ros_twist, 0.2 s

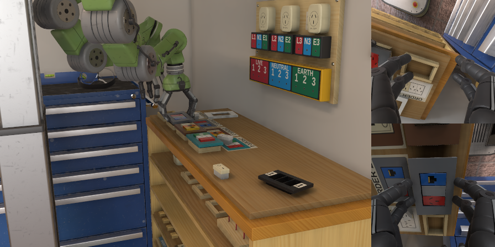R 376 209 56, 6 4 -100, -100 1 -6, 69, tips 18 -42 147, 18 43 147, -18 43 147, -18 -42 147. L 323 364 97, 0 0 -100, -31 95 0, 75, tips 18 45 147, 18 -45 147, -18 -45 147, -18 45 147. Base. Camera -22 -1155 391, 29 92 -25, 95 -30 -2

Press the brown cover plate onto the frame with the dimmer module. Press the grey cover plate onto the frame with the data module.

right_twist: {linear: {x: -0.003, y: -0.004, z: -0.010}, angular: {x: -0.13, y: 0.21, z: 0.00}}
right_gripper: {position: 0.054}
right_thumb: {thumb_x: 0.000, thumb_y: 0.000, thumb_z: 0.000}
right_index: {index_x: 0.000, index_y: 0.000, index_z: 0.000}
right_middle: {middle_x: 0.000, middle_y: 0.000, middle_z: 0.000}
right_ring: {ring_x: 0.000, ring_y: 0.000, ring_z: 0.000}
left_twist: {linear: {x: 0.000, y: 0.000, z: 0.000}, angular: {x: 0.00, y: 0.00, z: 0.00}}
left_gripper: {position: 0.074}
left_thumb: {thumb_x: 0.000, thumb_y: 0.000, thumb_z: 0.000}
left_index: {index_x: 0.000, index_y: 0.000, index_z: 0.000}
left_middle: {middle_x: 0.000, middle_y: 0.000, middle_z: 0.000}
left_ring: {ring_x: 0.000, ring_y: 0.000, ring_z: 0.000}
cmd_vel: {linear: {x: 0.000, y: 0.000}, angular: {z: 0.00}}
